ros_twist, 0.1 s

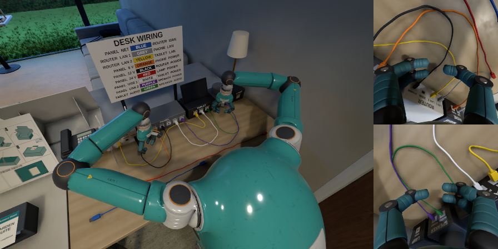R 475 -250 87, 4 -3 -100, 69 72 1, 23, tips 0 -21 130, 12 19 130, -12 19 131. L 452 222 91, 2 6 -100, -66 75 4, 25, tips 0 22 129, 12 -20 131, -12 -21 130. Base. Camera -68 287 754, 61 -33 -72, -49 -87 -1

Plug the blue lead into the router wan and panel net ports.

right_twist: {linear: {x: 0.000, y: 0.000, z: 0.000}, angular: {x: 0.00, y: 0.00, z: 0.00}}
right_gripper: {position: 0.023}
right_thumb: {thumb_x: 0.000, thumb_y: 0.000, thumb_z: 0.000}
right_index: {index_x: 0.000, index_y: 0.000, index_z: 0.000}
right_middle: {middle_x: 0.000, middle_y: 0.000, middle_z: 0.000}
left_twist: {linear: {x: 0.000, y: 0.000, z: 0.000}, angular: {x: 0.00, y: 0.00, z: 0.00}}
left_gripper: {position: 0.025}
left_thumb: {thumb_x: 0.000, thumb_y: 0.000, thumb_z: 0.000}
left_index: {index_x: 0.000, index_y: 0.000, index_z: 0.000}
left_middle: {middle_x: 0.000, middle_y: 0.000, middle_z: 0.000}
cmd_vel: {linear: {x: -0.030, y: 0.039}, angular: {z: 0.00}}
